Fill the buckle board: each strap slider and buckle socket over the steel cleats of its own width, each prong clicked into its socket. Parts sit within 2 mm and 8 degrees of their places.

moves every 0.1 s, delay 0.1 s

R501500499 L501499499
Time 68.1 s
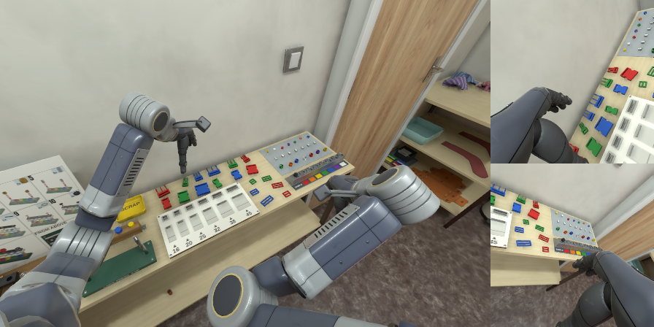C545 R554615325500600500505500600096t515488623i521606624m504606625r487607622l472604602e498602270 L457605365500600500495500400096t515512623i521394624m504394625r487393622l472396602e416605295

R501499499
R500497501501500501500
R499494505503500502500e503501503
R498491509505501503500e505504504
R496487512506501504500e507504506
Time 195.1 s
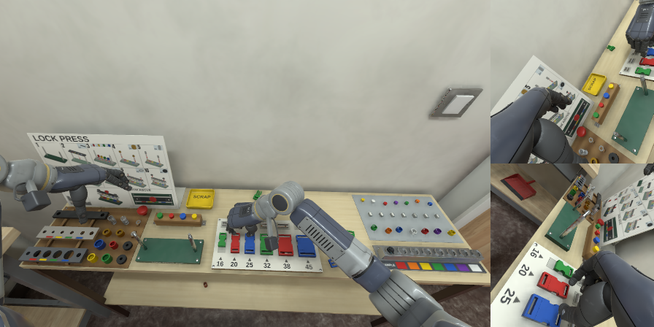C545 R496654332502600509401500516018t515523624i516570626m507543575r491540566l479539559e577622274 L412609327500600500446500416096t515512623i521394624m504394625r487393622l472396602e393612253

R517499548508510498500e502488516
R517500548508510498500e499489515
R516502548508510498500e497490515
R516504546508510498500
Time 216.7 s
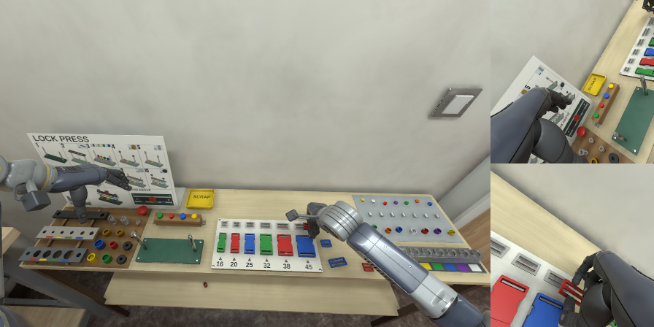C545 R549658336500600493512507599010t518529606i518564608m506544564r490542558l478541552e601614257 L412609327500600500446500416096t515512623i521394624m504394625r487393622l472396602e392612253

R464508511499495501500e482501528
R474511508500496500500
R485511504500497500500
R493509501
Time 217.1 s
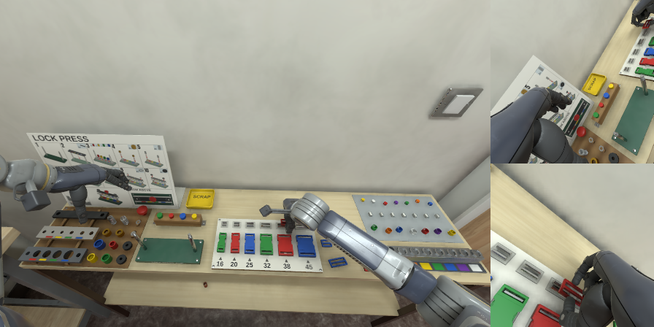C545 R533662341500599490504510599010t518529606i518564608m506544564r490542558l478541552e593614269 L412609327500600500446500416096t515512623i521394624m504394625r487393622l472396602e392612253

R498505500
hold
hold
hold
hold
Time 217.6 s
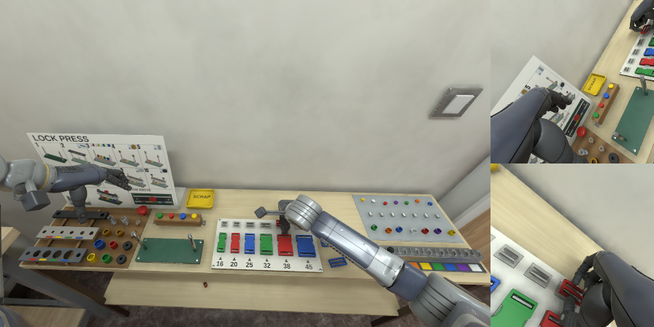C545 R531664342500599490503510599010t518529606i518564608m506544564r490542558l478541552e592615270 L412609327500600500446500416096t515512623i521394624m504394625r487393622l472396602e392612253

R501501499500499500500
R501504499
R501505499500499500500
R501505499
R501504499
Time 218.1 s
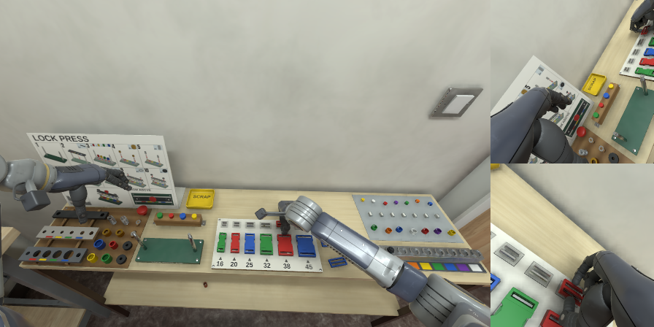C545 R531666342500599490502510599010t518529606i518564608m506544564r490542558l478541552e592615270 L412609327500600500446500416096t515512623i521394624m504394625r487393622l472396602e392612253

R501504499
hold
hold
hold
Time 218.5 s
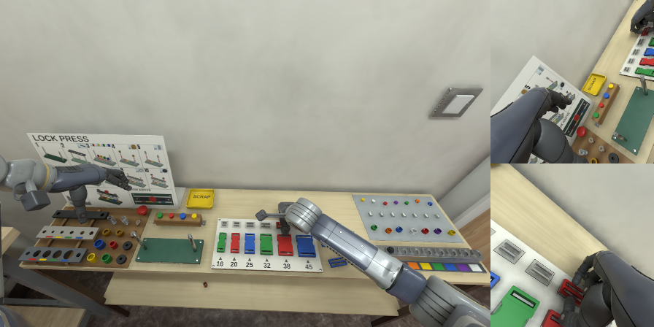C545 R531668342500599490502510599010t518529606i518564608m506544564r490542558l478541552e592616269 L412609327500600500446500416096t515512623i521394624m504394625r487393622l472396602e392612253

Rt499501499i500497499
R500500499t499500500i500499500
Rt500498500i500502500
Rt500497500i500503500
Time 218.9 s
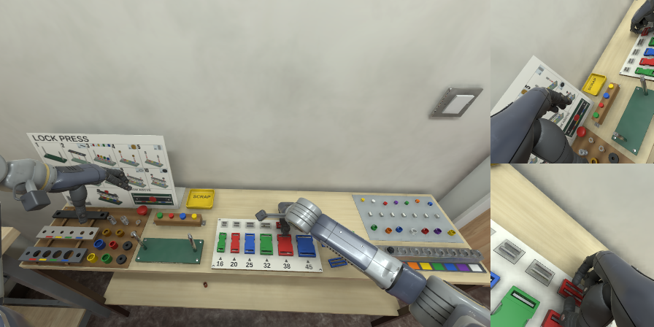C545 R531668342500599490502510599010t518529607i518564608m506544564r490542558l478541552e592616269 L412609327500600500446500416096t515512623i521394624m504394625r487393622l472396602e392612253

R501499499t500495500i500504500
R501497499i499505500m500499503r500500502l500500502
R501493499t499497500m500499506r500498503
R502488499m500499507r500499506l501497503
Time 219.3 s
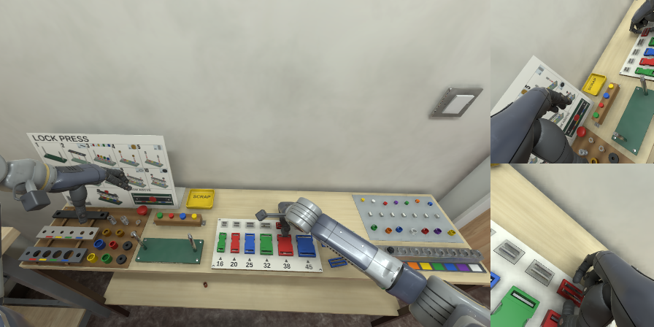C545 R531667342500599490502510599018t518524607i517569608m506544566r490541559l478541553e592616269 L412609327500600500446500416096t515512623i521394624m504394625r487393622l472396602e392612253

R509484499501499500500m500500506l501498503
R519483498501498501500m500500504r500500504l501499503e515492493
R531487497502497501500l500500502e521491483
R541493497503496500500r500500502l500500502e524492474
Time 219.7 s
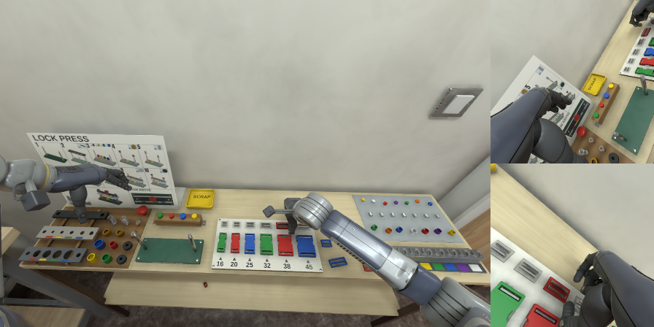C545 R537661341500600491500509600019t517523606i517571608m506543573r490540564l479539557e595614268 L412609327500600500446500416096t515512623i521394624m504394625r487393622l472396602e393612253

R545497497503496500500m500500501l500500502e523492470
R545499497503496500500e522491470
R545503497503496500500l500500501e520489471
R543506497503496500500
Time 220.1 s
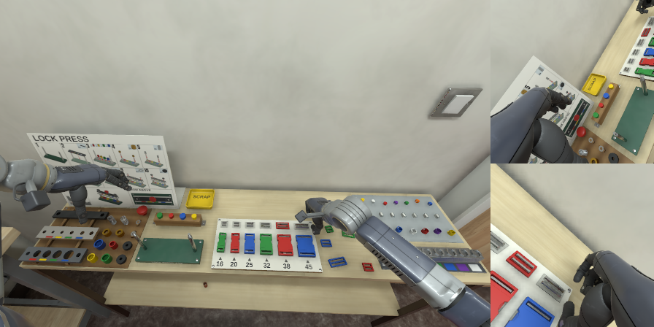C545 R559660340500600497492503600019t517523606i517571608m506543574r490540566l479539559e607609252 L412609327500600500446500416096t515512623i521394624m504394625r487393622l472396602e392612253

R536509497503496501500
R527511497502497501500
R518510498
R511508499501499500500
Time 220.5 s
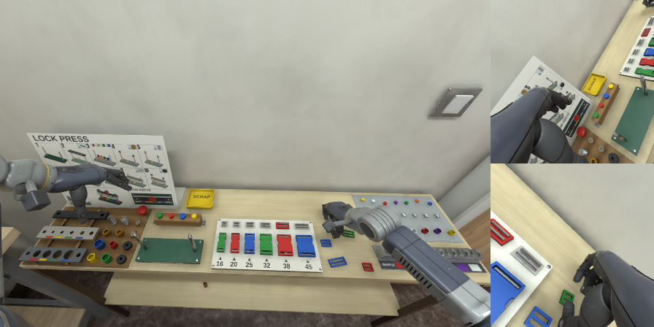C545 R571664340500600499488501599019t517523606i517571608m506543574r490540566l478539559e610607245 L412609327500600500446500416096t515512623i521394624m504394625r487393622l472396602e392612253

R505505499
hold
hold
hold
R499504500
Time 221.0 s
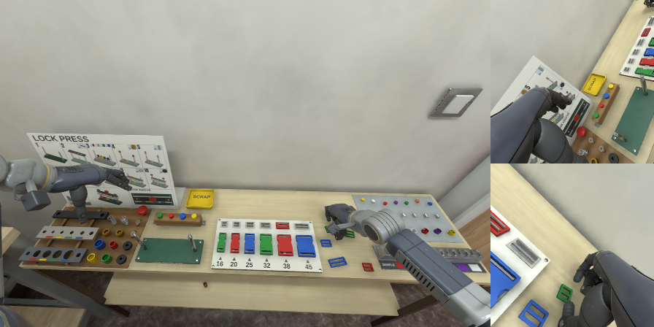C545 R573666340500600500487500599019t517523606i517571608m506543574r490540566l478539559e611607243 L412609327500600500446500416096t515512623i521394624m504394625r487393622l472396602e392612253

R499509500
R500510499
R500508499
R501507499
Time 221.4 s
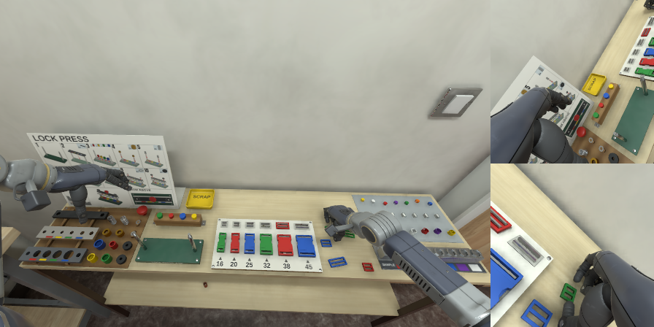C545 R572669340500600500487500599019t517523606i517571608m506543574r490540566l478539559e610608243 L412609327500600500446500416096t515512623i521394624m504394625r487393622l472396602e392612253

R500505499
R500502499
hold
hold
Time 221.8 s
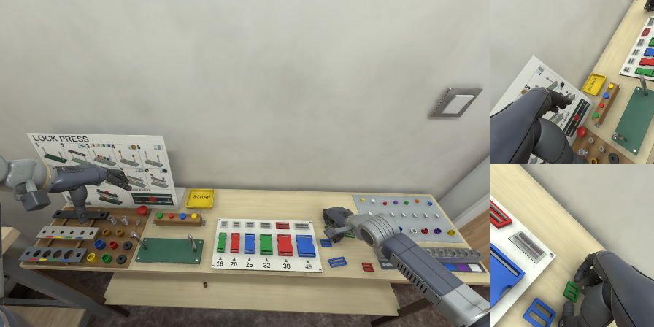C545 R573671340500600500487500599019t517523606i517570607m506543574r490540566l478539559e609609243 L412609327500600500446500416096t515512623i521394624m504394625r487393622l472396602e392612253

Rt501505500i501495500
hold
Ri500495500
Rt500502500i500495500
hold
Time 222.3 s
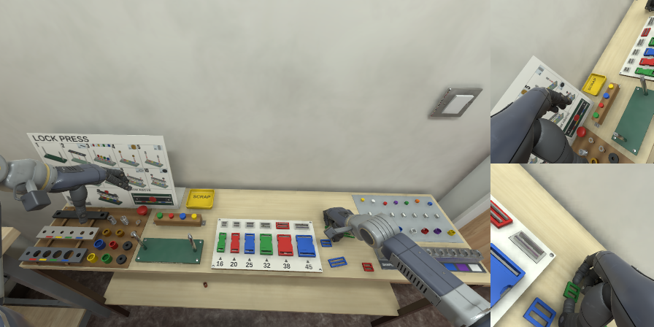C545 R573671340500600500487500599012t518527606i518565607m506543574r490540566l478539559e609609243 L412609327500600500446500416096t515512623i521394624m504394625r487393622l472396602e392612253

Rt499498500i500500501
Rt500500499i500499499m500500499r500500499
Rt500502499i500498499m500500497r500500497l501500497
R500498499
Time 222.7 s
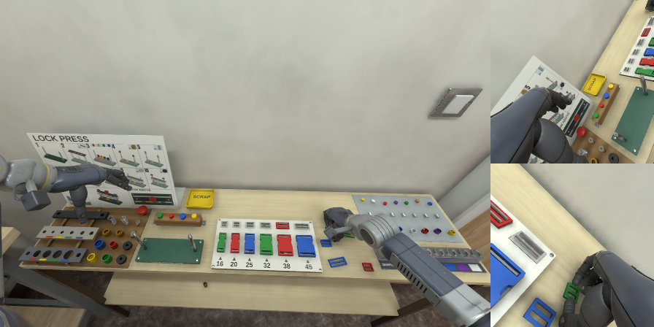C545 R573671340500600500487500599012t517527606i518564607m506543574r490540565l478539559e609609243 L412609327500600500446500416096t515512623i521394624m504394625r487393622l472396602e392612253

R500494499t500504499i500496499m500500497r500500497
R500491499i501496499m500500497r500500497l501501498
R500490499i501495499m500500497l500501498e504494503
R495488500m500500497r500500497l500500498
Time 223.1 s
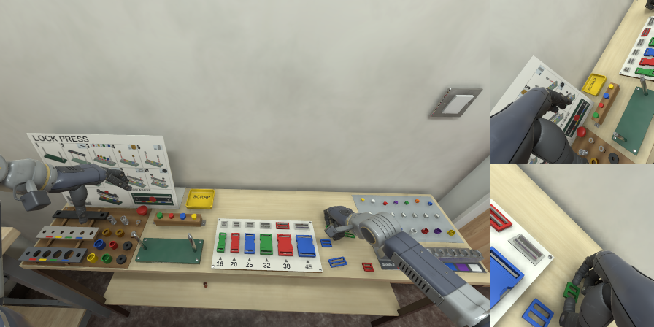C545 R573669340500600500487500599010t517529606i518564608m506543569r490540561l479539555e610608243 L412609327500600500446500416096t515512623i521394624m504394625r487393622l472396602e392612253

R486484500499501500500m500500497l500500498
R474481501m500500497r500501498l500501498
R462481501499502499500
R455485501499503499500m500501498r500501499e486509527
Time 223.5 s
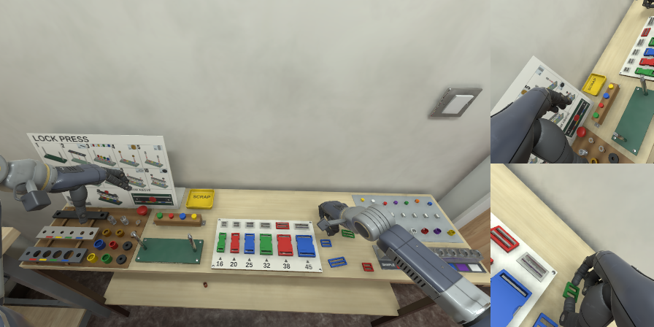C545 R564662340500600499489501599010t517529607i518564608m506543566r490541559l479540553e609608246 L412609327500600500446500416096t515512623i521394624m504394625r487393622l472396602e392612253

R450491501498502500500e483510531
R448495501498502500500i501495497r499501499l500501499e478511533
R448498501499503500500e474511533
R449500501499503500500e472508534
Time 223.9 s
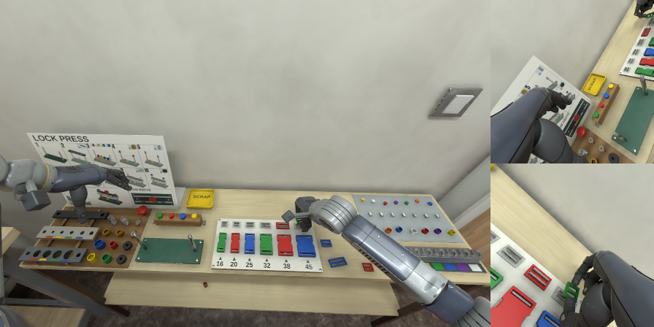C545 R542658341500600496493504600010t518529607i518564608m506544564r490542558l478541552e602612259 L412609327500600500446500416096t515512623i521394624m504394625r487393622l472396602e392612253

R449500501498503500500e469505535
R448499501e467502535
R448499501499502500500e465500534
R449500502499503500500e462498532
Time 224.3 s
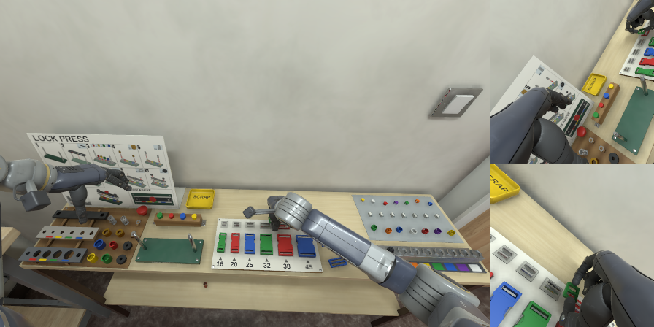C545 R519658342500600494497506600010t518529607i518564608m506544564r490542558l478542552e588615274 L412609327500600500446500416096t515512623i521394624m504394625r487393622l472396602e392612253

R448500501499503500500e460495530
R448500501499502501500e458493528
R449501501499502501500e457492524
R455505500499502500500e460492518
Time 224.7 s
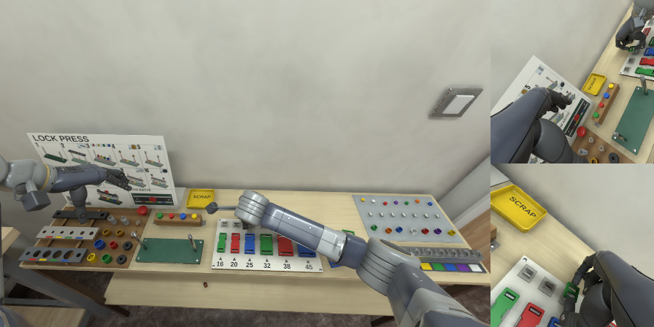C545 R496659343500600491501509600010t518529607i518564608m506544564r490542558l478542552e571613288 L412609327500600500446500416096t515512623i521394624m504394625r487393622l472396602e393612253

R465509500499502500500e467494512
R476512500
R487511499
R496507499500500501500
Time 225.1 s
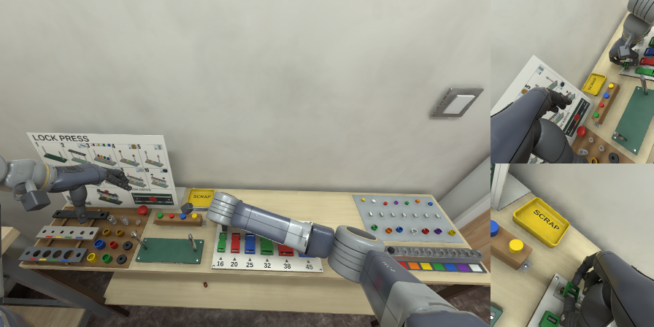C545 R482663343500599490504510599010t518529607i518564608m506544564r490542558l478542552e556610294 L412609326500600500446500416096t515512623i521394624m504394625r487393622l472396602e393612253

R500503499
hold
hold
R501501499
R501503500
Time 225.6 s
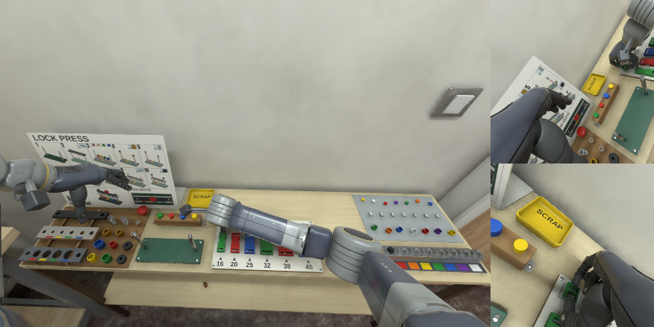C545 R481665343499599490504510599010t518529607i518564608m506544564r490542558l478542552e555611294 L412609327500600500446500416096t515512623i521394624m504394625r487393622l472396602e393612253

R501504500
R501504499
R501504499
R500503499
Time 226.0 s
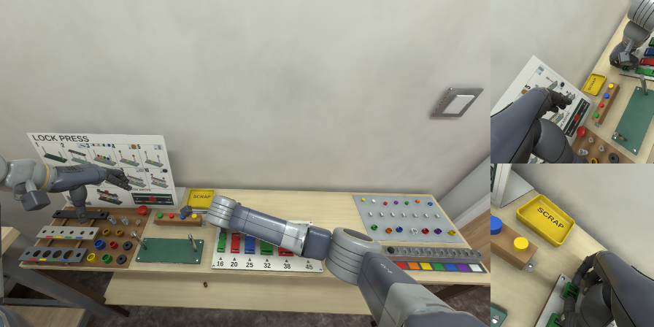C545 R481666344499599490504510599010t518529607i518564608m506544564r490542558l478542552e555611293 L412609327500600500446500416096t515512623i521394624m504394625r487393622l472396602e393612253

hold
R501500499t501502499
hold
hold
